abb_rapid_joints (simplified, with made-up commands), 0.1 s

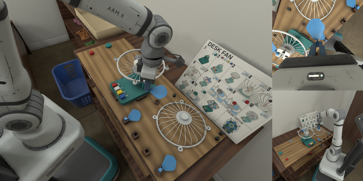R joints 39 10 113 -1 58 30, 396 -271 236, -2 0 -100, -93 -37 2, 11. Torso joints 475. Base. Camera 54 -438 674, 53 34 -78, 57 -82 3
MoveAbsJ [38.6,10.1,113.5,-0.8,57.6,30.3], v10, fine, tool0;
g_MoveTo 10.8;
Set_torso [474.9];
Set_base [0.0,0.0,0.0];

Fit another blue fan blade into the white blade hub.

MoveAbsJ [32.6,11.2,110.0,-0.2,59.6,48.6], v300, fine, tool0;
g_MoveTo 0.0;
Set_base [0.2,0.0,0.0];
